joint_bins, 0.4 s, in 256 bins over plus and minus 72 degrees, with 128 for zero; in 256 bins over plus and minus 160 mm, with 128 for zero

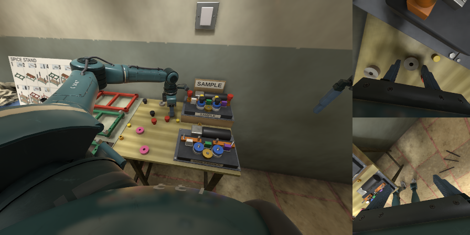R joints 105 31 -88 71 -81 104 -138, 546 -194 263, 0 0 -100, 0 -100 0, 110. L joints 90 57 -105 83 92 -75 -23, 503 371 34, 0 0 -100, -75 -66 0, 55. Torso joints 347. Base. Camera 96 48 479, 59 42 -69, 58 -81 0

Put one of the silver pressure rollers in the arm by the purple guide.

128 128 128 128 128 128 128 255 125 127 128 126 127 131 128 127 128 128 128 128
